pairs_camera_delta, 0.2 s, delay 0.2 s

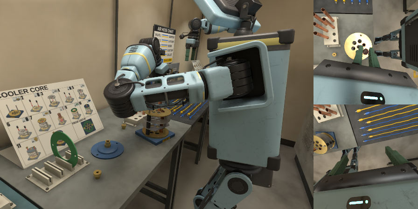R 217 -300 1207, -9 94 32, 46 -25 85, 110. L 24 -93 904, 26 72 64, 74 28 -62, 17. Base. Camera 493, 9 -94 -32

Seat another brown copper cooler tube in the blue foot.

R: position x=+0 y=+0 z=+0 | L: position x=-1 y=+14 z=+4 rotation rx=-0.2 ry=+0.3 rz=+0.5 grip=-9 | base forward=+0 left=+0 turn_left=+0.0
